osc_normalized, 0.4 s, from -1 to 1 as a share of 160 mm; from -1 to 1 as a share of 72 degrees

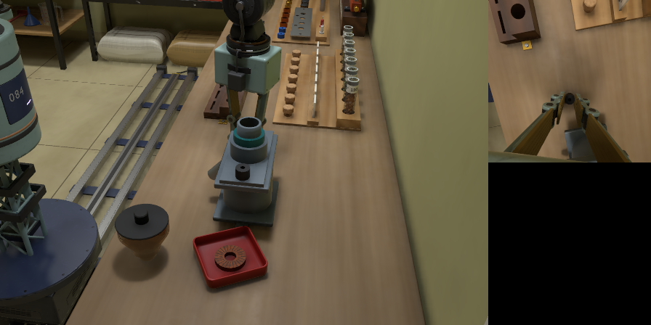R 801 -153 33, 0 0 -100, 95 -30 0, 25. Camera 940 -1075 637, -13 81 -57, 99 16 1

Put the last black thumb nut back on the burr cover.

[0.001, -0.005, 0.072, 0.000, 0.000, 0.004, 1.00]
